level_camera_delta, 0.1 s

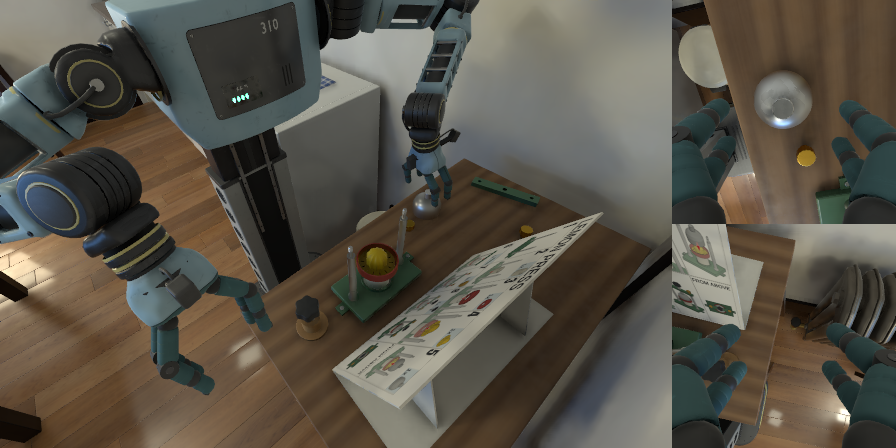R -156 359 145, 39 86 -32, -62 0 -78, 69, tips 19 -43 131, 19 42 131, -19 43 131, -19 -42 131. L 193 526 605, 17 98 9, 46 0 -89, 89, tips 18 53 131, 19 -52 132, -19 -52 132, -19 53 132. Base. Camera 620, -5 73 68, 100 7 0

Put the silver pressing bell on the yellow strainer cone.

R500500500500500500499t500500500i500501500m500500500r500499500 L502516502500500500494t500496499i500504499m500503499r500497499
